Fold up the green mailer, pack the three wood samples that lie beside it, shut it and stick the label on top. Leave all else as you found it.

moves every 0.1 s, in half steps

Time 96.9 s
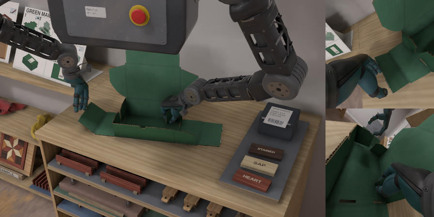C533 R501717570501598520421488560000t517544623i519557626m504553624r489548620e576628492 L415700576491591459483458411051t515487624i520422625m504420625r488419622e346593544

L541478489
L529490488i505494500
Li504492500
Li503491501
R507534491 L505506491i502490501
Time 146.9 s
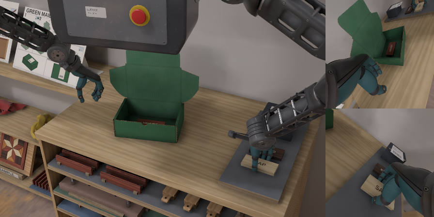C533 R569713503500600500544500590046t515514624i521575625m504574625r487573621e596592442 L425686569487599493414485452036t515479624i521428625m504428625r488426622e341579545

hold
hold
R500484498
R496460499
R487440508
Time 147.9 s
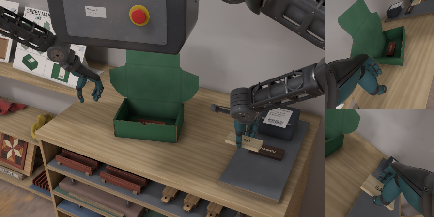C533 R554693512500600500542500591045t516514624i521575625m504574626r488573621e599589444 L425686569487599493414485452036t515479624i521428625m504428625r488426622e341579545

R416486565500492500500e449580492
R421488573502492500500t499516498i500492499
R425490576502492502500r500498500
R427494574500492502500
R425494574500492500500t499515498i500493499m500495499
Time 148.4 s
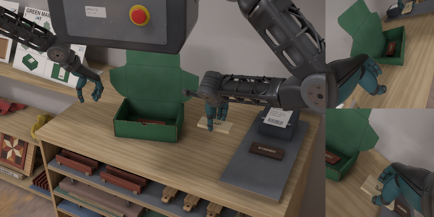C533 R533691532500600500536500593045t515514624i521575625m504574626r488573622e584611446 L425686569487599493414485452036t515479624i521428625m504428625r488426622e341579544

R421496573500492500500
R418498567500492500500t500514498e436570551
R415498563500492500500i500494499
R413498560500492502500
R410500556500492502500
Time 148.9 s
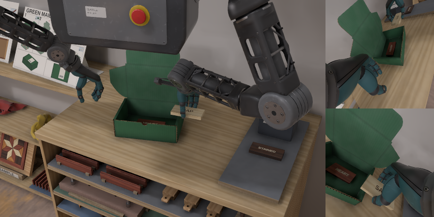C533 R510690550500600500529500596045t515514624i522575625m504574626r488573622e565630459 L425686569487599493414485452036t515479624i521428625m504428625r488426622e341579544

R410502556500492500500
R410504556500492500500e429534562
R410510552502492500500e433526561
R415522547502492500500
R427550532
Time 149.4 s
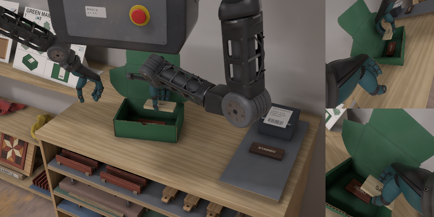C533 R486693564501600500522500598045t515514624i522575625m504574626r488573622e545638475 L425686569487599493414485452036t515479624i521428625m504428625r488426622e341579544

R446572519
R469572508500500502500
R488558504
R498548500
R500538500
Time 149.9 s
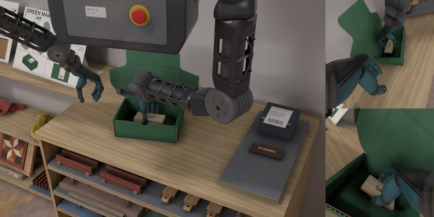C533 R478710567500600500521500598045t515514624i522575625m504574626r488573622e536639481 L425686569487599493414485452036t515479624i521428625m504428625r488426622e341579544

R500522500
hold
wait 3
Rt500511499i500495499m500496499
Rt500504500i500498500m500499500r500499500
Rt500499500i500501500m500501500r500501500
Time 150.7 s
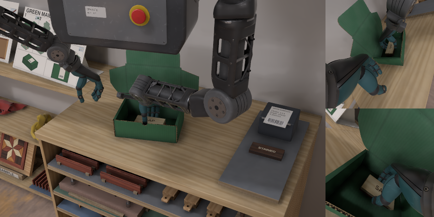C533 R478713567500600500521500598047t515513625i522575626m504574626r488573622e536639481 L425686569487599493414485452036t515479624i521428625m504428625r488426622e341579545

Rt500497500i500503500m500503500r500504500
Ri500503500m500503500
Rr500502500
Ri500504500m500506500r500506500
Rt500501500m500505500
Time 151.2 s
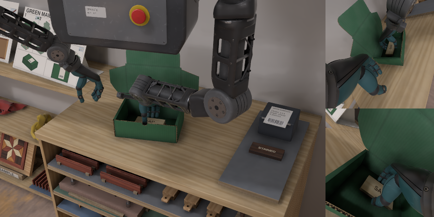C533 R478713567500600500521500598054t515511625i522580626m504580626r488580622e536639481 L425686569487599493414485452036t515479624i521428625m504428625r488426622e341579545

R502500500
Ri499501500
Rt500498500i499503500m500502500r500503500
R500496500e505500505
R500486500t500496500i500504500m500504500r500504500
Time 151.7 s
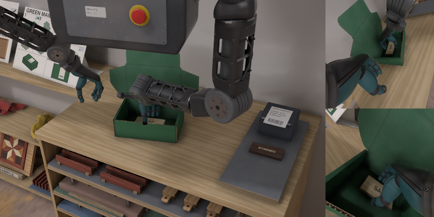C533 R479712567500600500521500598059t515510625i521584626m504584626r488585622e537639481 L425686569487599493414485452036t515479624i521428625m504428625r488426622e341579545

R502466500
R506448497
R523430493
R544424484
R569442471498502498500e560490464
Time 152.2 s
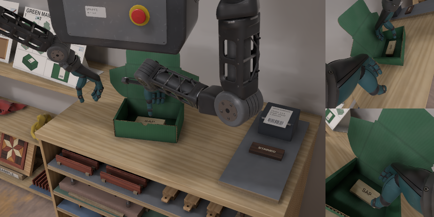C533 R485696565500600500521500598064t515507625i521586626m504586626r488587622e542639476 L425686569487599493414485452036t515479624i521428625m504428625r488426622e341579545

R584466463498506498500e571484459
R592482460500506500500
R591488458500506500500
R591492456500506500500
R591496456500506500500e577458454
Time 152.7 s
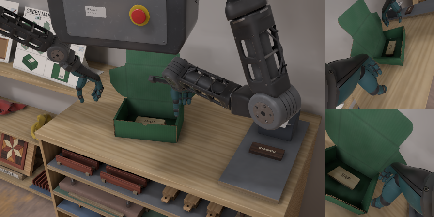C533 R510691553500600500526500596064t515507625i521586626m504586626r488587622e562632463 L425686569487599493414485452036t515479624i521428625m504428625r488426622e341579544

R593500454500506498500e577452458
R593502454500506500500e574446460
R591504454498506500500e572438463
R591506454500506500500e568434467
R591506454500506500500
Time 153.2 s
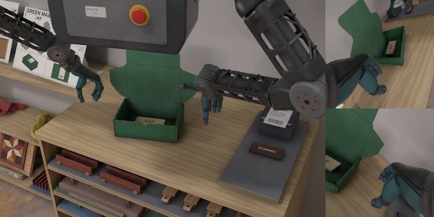C533 R535692540500600500531500595064t515507625i521586626m504586626r488587622e582616452 L425686569487599493414485452036t515479624i521428625m504428625r488426622e341579545

R591508452500506498500
R591508454500506498500
R591512454500506500500
R591512456500506500500e552422499
R591516458500506500500e545428506
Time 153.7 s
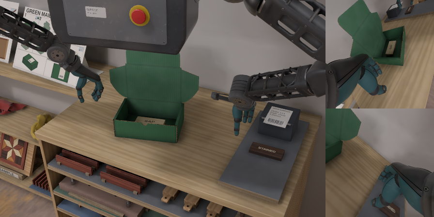C533 R559694528500600500536500593064t515507625i521586626m504586626r488587622e598595448 L425686569487599493414485452036t515479624i521428625m504428625r488426622e341579545

R590528462500506500500e531446506
R584538467500506498500e519466504
R568538477500506498500
R549530486
R525516493
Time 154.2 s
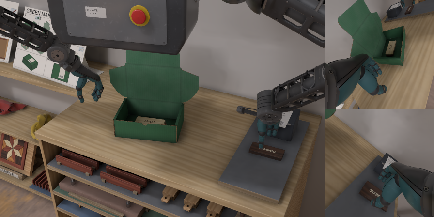C533 R577703521500600500540500592063t515507625i521586626m504586626r488587622e602587448 L425686569487599493414485452036t515479624i521428625m504428625r488426622e341579545

hold
R502500500m500500499
hold
R502502502
R504516503500502500500
R509530505500506500500m499502500
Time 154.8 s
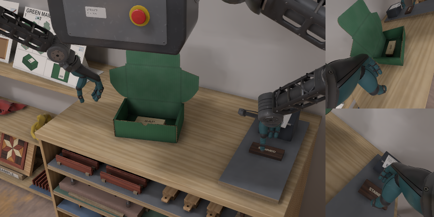C533 R578705520501600500541500591062t515507625i521586626m505583625r488587622e602588448 L425686568487599493414485452036t515479624i521428625m504428625r488426622e341579545

R509538505m499504500
R511540509498504502500m499505500
R507534509
R500526498m500500501
R498516498m500499500
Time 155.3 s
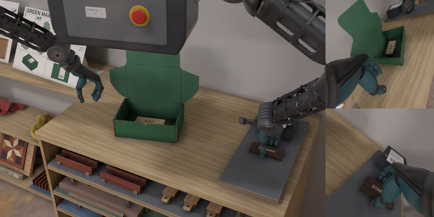C533 R580713521500600500543500590065t515506625i521586626m503587625r488587622e596596446 L425686569487599493414485452036t515479624i521428625m504428625r488426622e341579544

Rt500501500
Rt500512500i500489500m501489500r500489500
Ri500488500m501488501
Rr500494500
Rt500510500i500495500m500495500r500496500
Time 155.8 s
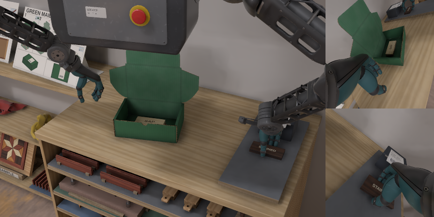C533 R580713522500600500543500590050t515512625i521576626m504578626r488577622e596596446 L426686569487599493414485452036t515479624i521428625m504428625r488426622e341579545

Rt500503500m500497500
Rt501509499i500496499m500495499r500494500
Rt501516498i500492499m500493499
Rt501518497i500491498r500497499
Rt501519497i500489498m500494499r500496499
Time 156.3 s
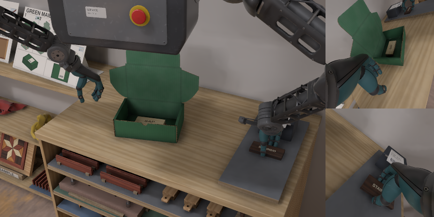C533 R580713522500600500543500590045t515514624i521574625m504574625r487573622e596596446 L426686569487599493414485452036t515479624i521428625m504428625r488426622e341579545

Rt501519497i500489498
Rm500494499
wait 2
R499486496
R496462497
R484442504500498500500
R469434510500494500500e531456518
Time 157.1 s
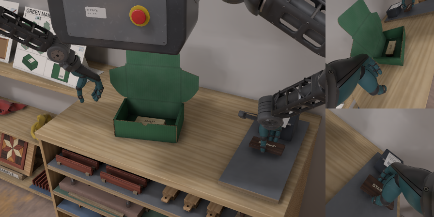C533 R578706522500600500543500590045t515514624i521574625m504574625r487573622e600591447 L425686569487599493414485452036t515479624i521428625m504428625r488426622e341579545

R443436515500494500500e520472514
R426444524500494500500e501502506
R412460534500492500500e482536500
R408474540500492500500t500518498
R407482544500492500500
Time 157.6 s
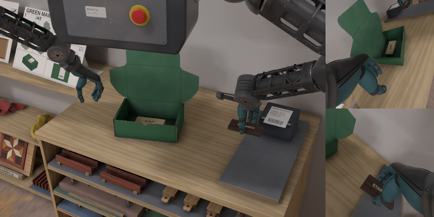C533 R558693529500600500537500593045t515514624i521574625m504573625r487573622e599594449 L425686569487599493414485452036t515479624i521428625m504428625r488426622e341579544

R407486544500494500500
R407490546500494500500
R407492546500494502500t499517498i500491499
R407494546500494502500t499516498i500492499m500496499e437576528
R407496546500494500500e434572535
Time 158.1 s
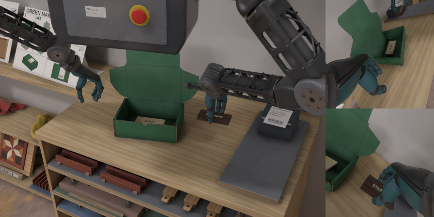C533 R533690542500600500532500595045t515513625i521574625m504573625r487573622e583616452 L425686569487599493414485452036t515479624i521428625m504428625r488426622e341579544

R407498546500494500500t499515498e428568537
R407498546500494500500t499514498i500493499e426560540
R409500546500494500500e427554544
R407500546500494500500r501498499e425548548
R407502546500494502500
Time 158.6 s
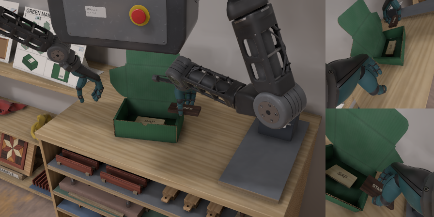C533 R508691555500600499526501596045t515513625i521574625m504573625r487573622e563632464 L425686569487599493414485452036t515479624i521428625m504428625r488426622e341579544

R407502546502494502500
R409506544502494500500r500498500
R408514540500494500500
R419538533e438514548
R436560522
